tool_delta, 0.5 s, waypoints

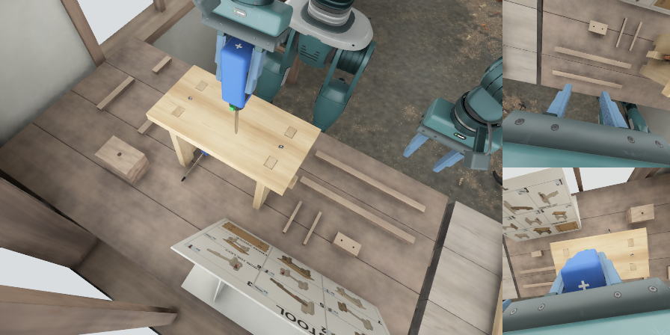R -4 352 338, -13 96 -25, -89 0 46, 42. L 364 479 276, -1 100 0, -86 0 52, 50. Base. Camera 750, 5 89 45, 100 -6 0

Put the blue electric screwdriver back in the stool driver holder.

R564682509499500503490 L500500500 B500500500
